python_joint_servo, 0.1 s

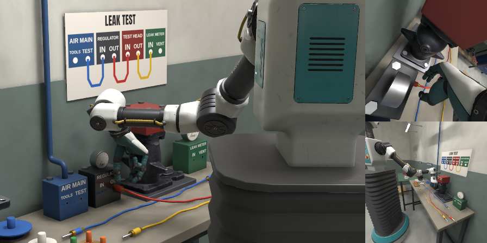R joints 15 41 68 22 -103 123, 340 -594 880, 16 19 -97, -75 -62 -24, 33, tips 15 23 124, 23 71 125, 6 71 125, -10 40 66, -22 40 58. Torso joints 451. Base. Camera 230 1004 1411, -3 -97 -22, -100 3 1
arm.servo_j([0.263, 0.722, 1.186, 0.383, -1.801, 2.144])
arm.gripper.move(0.033)
arm.move_thumb(0.015, 0.023, 0.124)
arm.move_index(0.023, 0.071, 0.125)
arm.move_middle(0.006, 0.071, 0.125)
arm.move_ring(-0.010, 0.040, 0.066)
arm.move_little(-0.022, 0.040, 0.058)
torso.move(0.451)
base.move(0.000, 0.000, 0.000)

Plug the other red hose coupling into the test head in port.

arm.servo_j([0.166, 0.730, 1.342, 0.324, -1.783, 2.077])
arm.move_thumb(0.015, 0.022, 0.124)
arm.move_middle(0.006, 0.070, 0.125)
arm.move_little(-0.021, 0.039, 0.059)
